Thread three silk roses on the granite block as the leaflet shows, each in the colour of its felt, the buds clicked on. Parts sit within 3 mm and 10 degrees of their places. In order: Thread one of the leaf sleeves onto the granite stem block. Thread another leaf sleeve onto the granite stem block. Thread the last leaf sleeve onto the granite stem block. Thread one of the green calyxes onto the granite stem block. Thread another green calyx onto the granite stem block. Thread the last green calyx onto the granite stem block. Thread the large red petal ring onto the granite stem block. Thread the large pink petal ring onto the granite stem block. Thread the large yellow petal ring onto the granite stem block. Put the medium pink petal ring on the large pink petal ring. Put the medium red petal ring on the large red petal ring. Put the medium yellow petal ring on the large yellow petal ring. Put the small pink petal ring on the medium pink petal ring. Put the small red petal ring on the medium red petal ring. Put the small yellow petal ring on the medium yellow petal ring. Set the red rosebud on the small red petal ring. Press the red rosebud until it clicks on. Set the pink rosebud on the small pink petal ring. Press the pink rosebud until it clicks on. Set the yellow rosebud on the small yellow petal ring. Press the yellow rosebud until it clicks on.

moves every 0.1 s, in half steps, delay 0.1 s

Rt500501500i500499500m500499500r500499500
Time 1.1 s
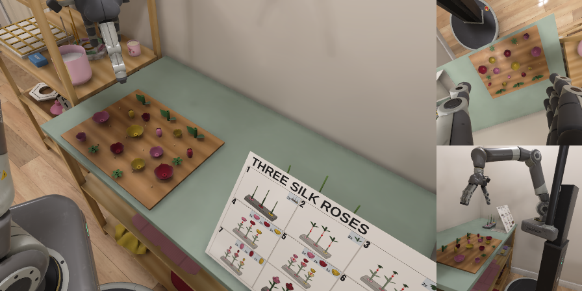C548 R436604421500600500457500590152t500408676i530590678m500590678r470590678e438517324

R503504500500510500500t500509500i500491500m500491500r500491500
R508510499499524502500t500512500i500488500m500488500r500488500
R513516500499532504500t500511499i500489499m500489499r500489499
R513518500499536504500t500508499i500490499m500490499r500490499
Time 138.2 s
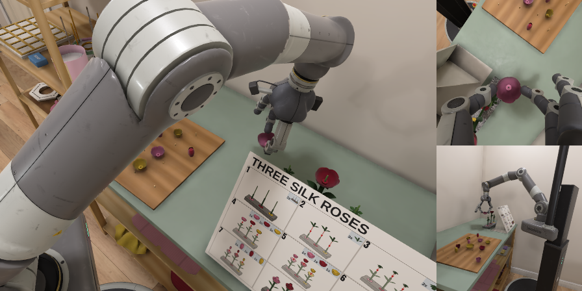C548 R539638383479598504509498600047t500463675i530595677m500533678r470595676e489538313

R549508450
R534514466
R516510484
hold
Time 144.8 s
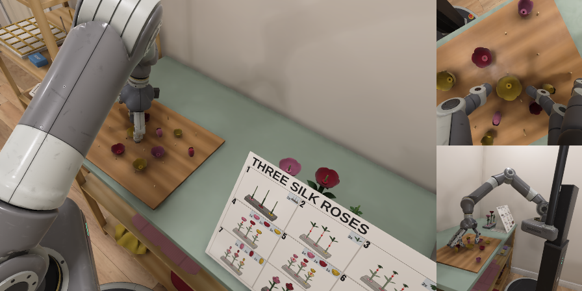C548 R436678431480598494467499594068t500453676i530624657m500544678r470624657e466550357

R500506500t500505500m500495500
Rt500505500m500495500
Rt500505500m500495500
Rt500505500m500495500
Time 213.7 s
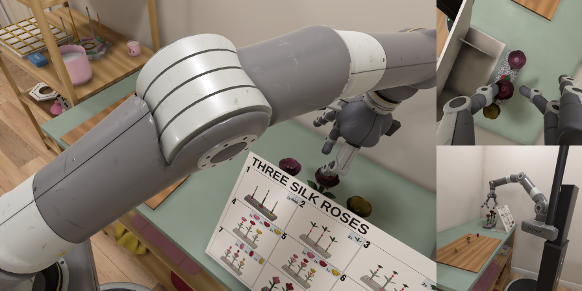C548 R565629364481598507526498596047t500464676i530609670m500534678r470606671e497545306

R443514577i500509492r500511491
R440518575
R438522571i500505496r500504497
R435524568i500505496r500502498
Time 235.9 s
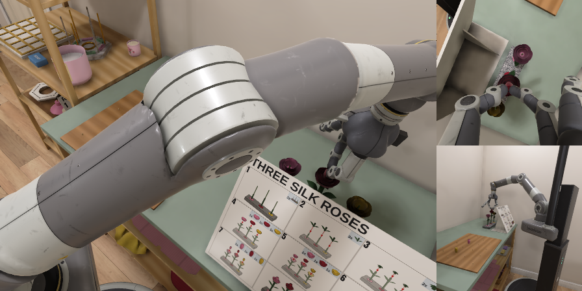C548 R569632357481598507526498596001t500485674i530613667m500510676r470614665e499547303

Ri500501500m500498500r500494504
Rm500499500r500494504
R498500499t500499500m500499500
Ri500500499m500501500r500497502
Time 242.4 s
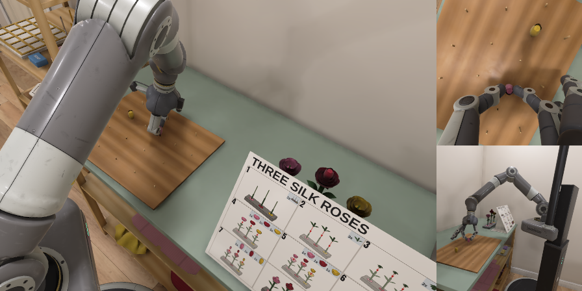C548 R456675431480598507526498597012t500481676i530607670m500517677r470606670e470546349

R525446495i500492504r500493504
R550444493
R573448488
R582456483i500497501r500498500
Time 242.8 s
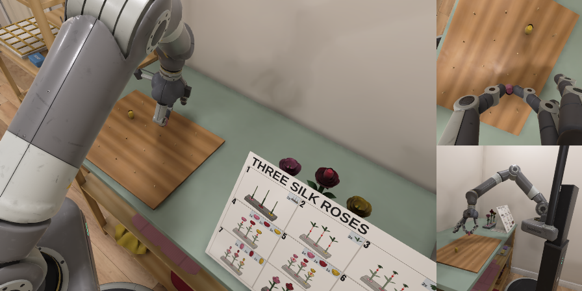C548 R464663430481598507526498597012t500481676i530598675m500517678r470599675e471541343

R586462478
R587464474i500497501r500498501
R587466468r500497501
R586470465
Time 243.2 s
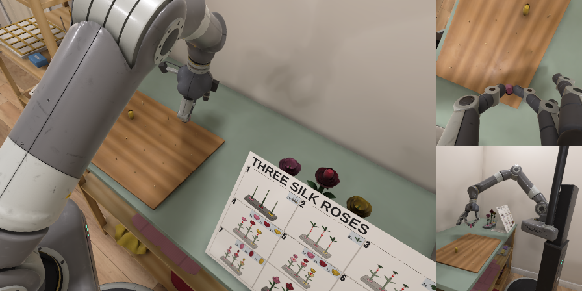C548 R483654425480598507526498597012t500481676i530595676m500517678r470597675e476539336

R586470462
R584472458
R583472454
R581474453
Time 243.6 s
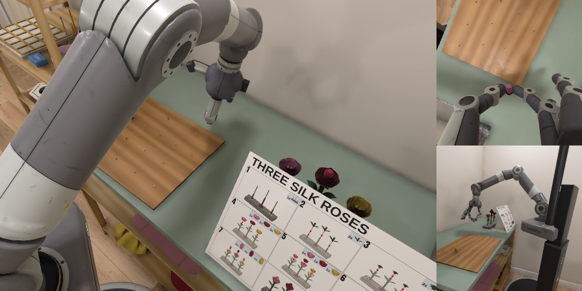C548 R502648416480598507526498597012t500481676i530594676m500517678r470594676e480539329

R581476450
R579478446
R574478442
R574478439
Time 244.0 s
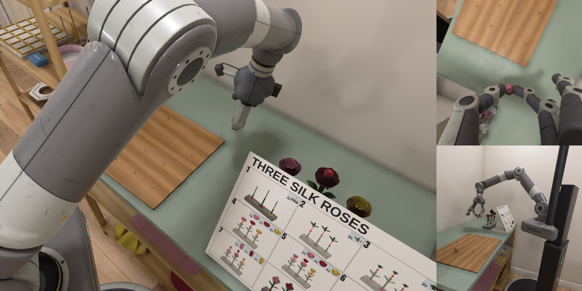C548 R520642405480598507526498597012t500481676i530594676m500517678r470594676e484538323

R571480437
R569480436
R568484431
R565486429
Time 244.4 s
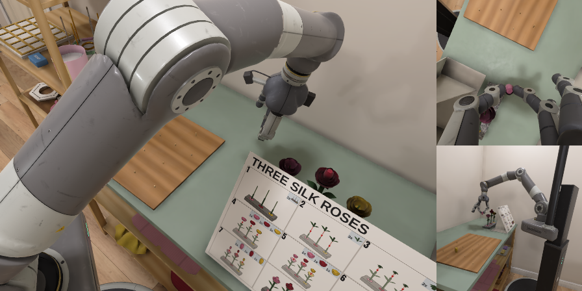C548 R536638390480598507526498596012t500481676i530594676m500517678r470594676e488539316

R557492428e517506464
R549498432
R536508447
R524514465
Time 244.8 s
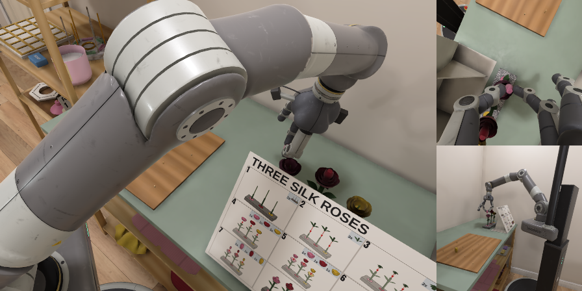C548 R549637375480598507526498596012t500481676i530594676m500517678r470594676e491540308

R511510483
R502504494
hold
hold
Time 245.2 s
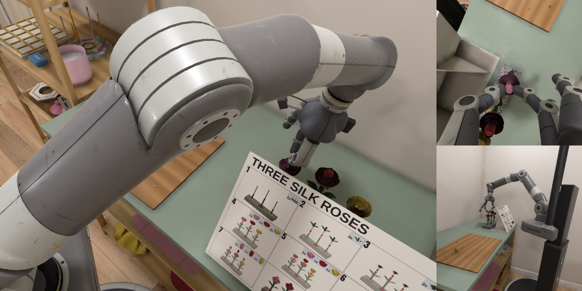C548 R551639372480598507526498597012t500481676i530594676m500517678r470594676e492540306

R500506500
R500512500
R499516502
R499518502
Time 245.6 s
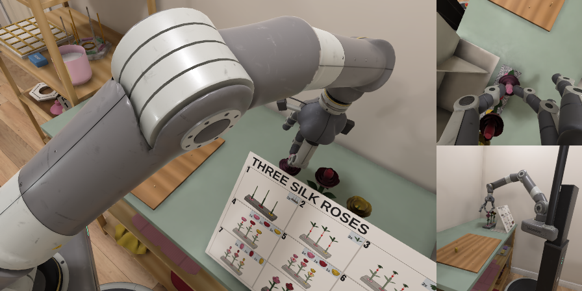C548 R551640372480598507526498596012t500481676i530594676m500517678r470594676e493541307

R500512500
hold
hold
R500500500t500507497m500490496
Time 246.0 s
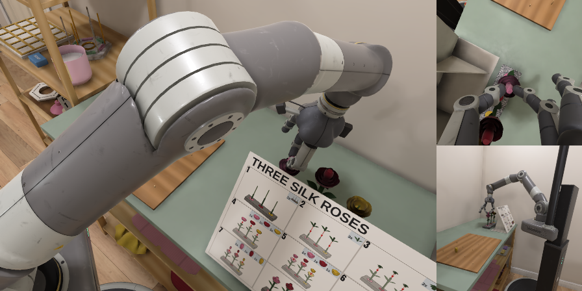C548 R551642372480598507526499596012t500481676i530594676m500517678r470594676e493542307

R501502498t500502499m500497499
R500504497t500499500m500501500
Rt500498500m500502500
R500502500t500497500m500502500
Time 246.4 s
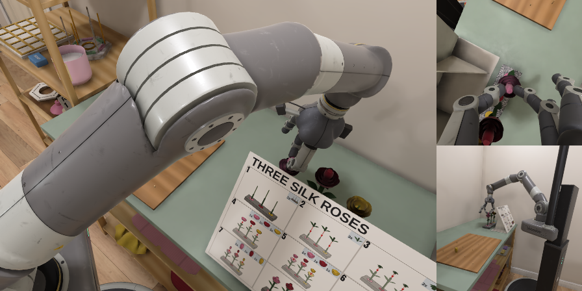C548 R551643372480598507526499597015t500480676i530594676m500519678r470594676e493542307

Rt500498500
hold
Rt500499500i500514493r500514493
Rt500504500i500530481m500496500r500531481
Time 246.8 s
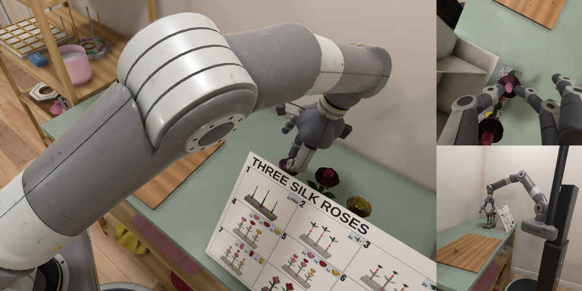C548 R551643372480598507526498597018t500478676i530594676m500520678r470594676e494542307

R500500500
R500502500t500505500m500496500
Rt500505500m500495500
Rt500504498m500493497r500502498
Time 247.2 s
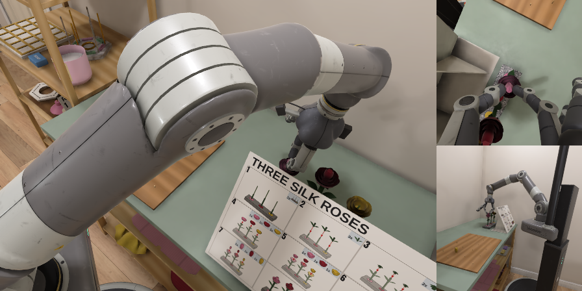C548 R551643372480598507526498596012t500481676i530623658m500517678r470622659e494542307

R500502500t500514493i500495504m500477489r500499501
R500504500t500524488i500493506m500463479r500495504
R500510500t500527486i500492506m500460476r500492506
R497516500i500492506r500491507
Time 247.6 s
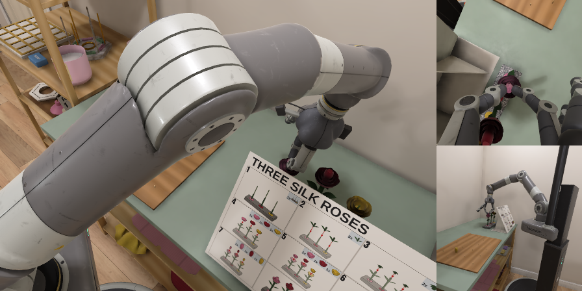C548 R551644372480598507526498596008t500483675i530619662m500514677r470619662e494542307

R497526500i500492506m500461477r500492506
R497534500i500492505r500492505
R497534500i500492505r500494504
R499530502i500492505r500495503
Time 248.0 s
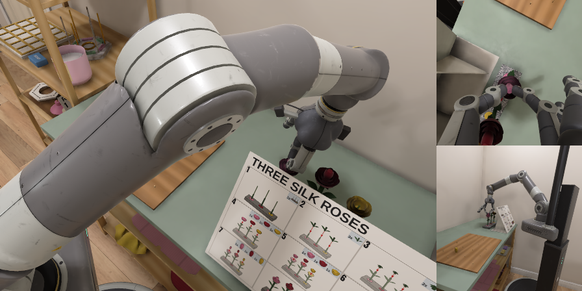C548 R550644372481598507526498596007t500484674i530609669m500515676r470608670e494542307

R500518500i500492505r500494504
R501504498i500492505r500495503
R501502498i500493504
R500502500
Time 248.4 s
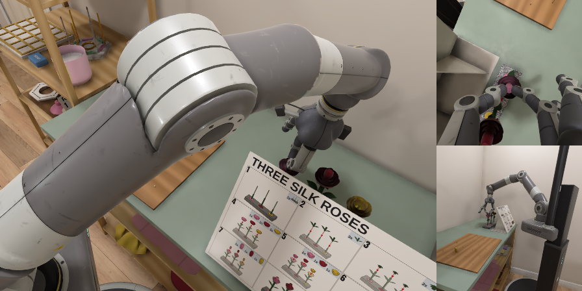C548 R551644372480598507526498596007t500484674i530600674m500514676r470603673e494542307

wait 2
R500498500t500521491i500499500m500467483r500499500
R500494500t500516493i500498500m500475488r500498501
R500488500t500511496i500498501m500483493r500497501
R500484500t500508497i500497501m500487495r500497501
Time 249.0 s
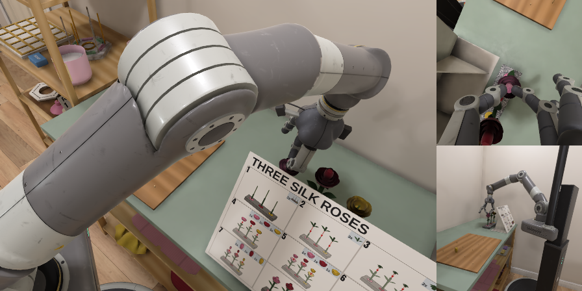C548 R551644372480598507526498597007t500483675i530596676m500514677r470601674e494542307

R500486500t500505498i500498501m500492497
R500496497t500498501i500501499m500501500r500498500
Ri500506497r500502499
Rt500498503i500531480m500506503r500528482
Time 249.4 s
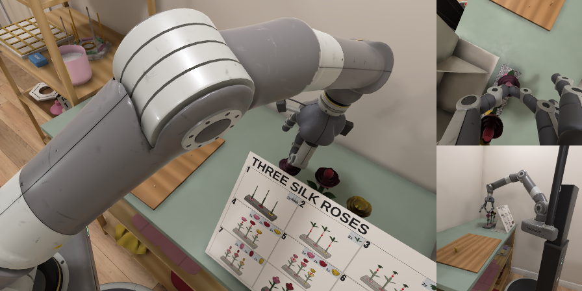C548 R551641372480598507526498597000t500488673i530594677m500509675r470597675e493541307

Rt500500502m500506503
Rt500501502
Rt500504501
Rt500505500
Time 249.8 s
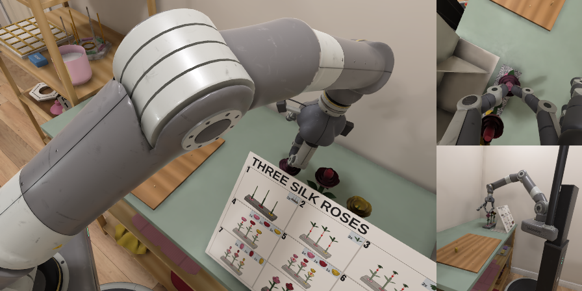C548 R551641372480598507526498596005t500486676i530622659m500515678r470622659e493541307

R500494500t500491500m500505500
R500482500t500479499m500513500
R491472511t500477499m500515500
R472470537t500484500
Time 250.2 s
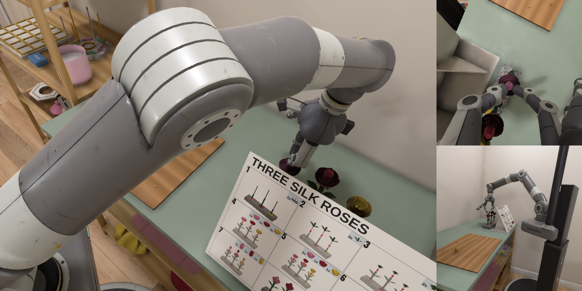C548 R551639372480598507526498597014t500482676i530624657m500519678r470624657e492541307

R453474562t500493500
R440490575
R433504577
R429510576
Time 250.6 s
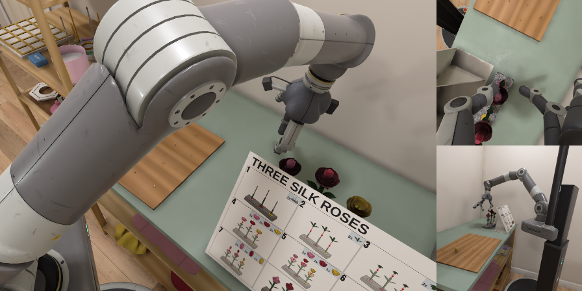C548 R541634383481598507526499596040t500467676i530624657m500531678r470624657e488538312

R424510575
R424514572
R424516569e490502528
R422518565
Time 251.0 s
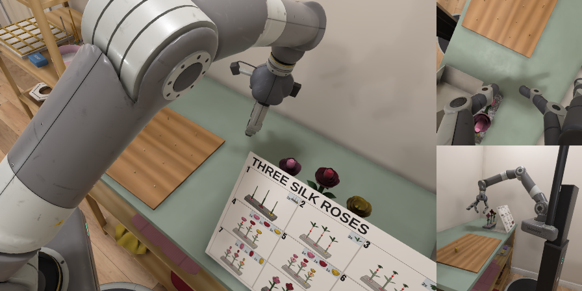C548 R525637400481598507526499596041t500467676i530624657m500531678r470624657e484537319

R421518564
R419520563
R417522561
R417520559
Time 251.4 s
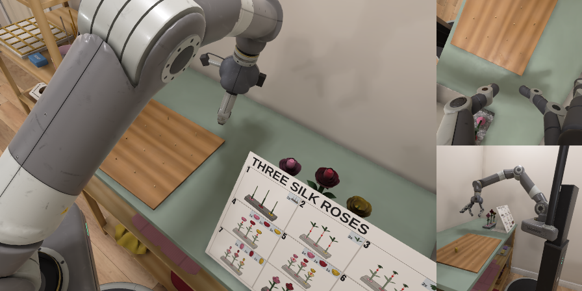C548 R507641414481598506526499596041t500467676i530624657m500531678r470624657e481538327

R416520557
R414522556
R412524552
R412524549
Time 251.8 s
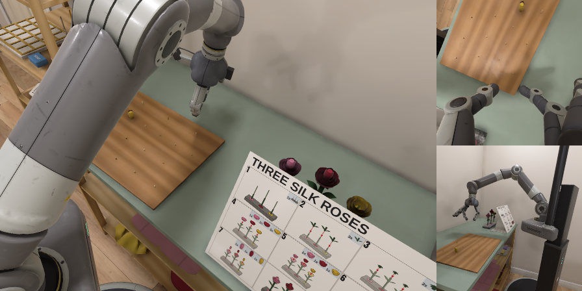C548 R488646427481598507526499596041t500467676i530624657m500531678r470624657e476539336

R411524548
R410526545
R410528542
R409528541
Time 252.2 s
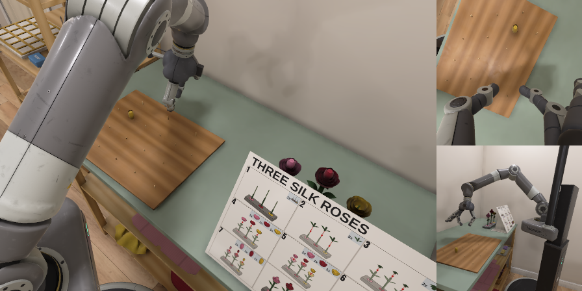C548 R468652438481598507526499597041t500467676i530624657m500531678r470624657e470542345

R407528540
R407530537
R411532532
R413534526
